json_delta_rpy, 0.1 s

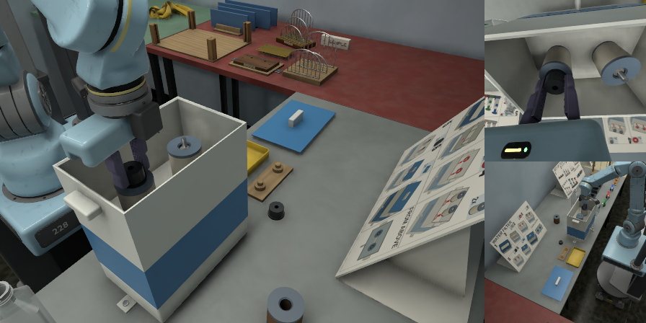R 423 22 233, 0 0 -100, -17 99 0, 28. Camera 756 -163 516, -50 60 -63, 78 63 -2

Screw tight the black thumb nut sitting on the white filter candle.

{"arm": {"position": {"x": 3.0, "y": -0.3, "z": 0.0}, "rotation": {"roll": 0.0, "pitch": 0.0, "yaw": -10.9}, "grip": 0.31}}
